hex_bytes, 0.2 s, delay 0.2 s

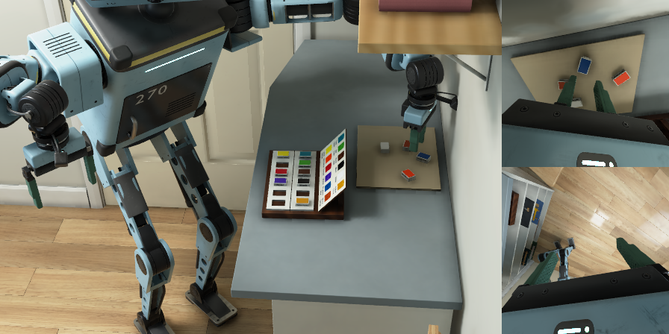R -431 1008 1256, 0 100 0, -81 0 -59, 110. L 364 1223 1657, -1 100 1, -49 0 -87, 34. Base. Camera 1286, -3 61 79, 100 5 0

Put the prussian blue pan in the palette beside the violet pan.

8008008008008008000008157F6813800800800B0F800800800
